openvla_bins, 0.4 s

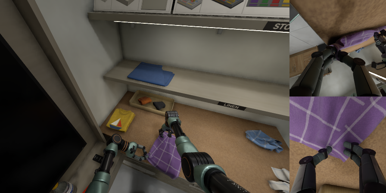R 163 300 854, -4 74 67, -100 0 -6, 28, tips 0 -23 145, 12 22 147, -12 22 147. L 8 387 718, 80 51 31, 39 -84 38, 0, tips 0 1 144, 12 -3 148, -12 -1 146. Base. Head 0 42. Camera 1619, 0 -74 -67

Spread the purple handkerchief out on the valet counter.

128 130 130 128 128 128 58 128 128 128 128 128 128 128 128 128 128 128 128 128 128 128 0 128 128 128 128 128 128 128 128 128 128 128 128 128 128
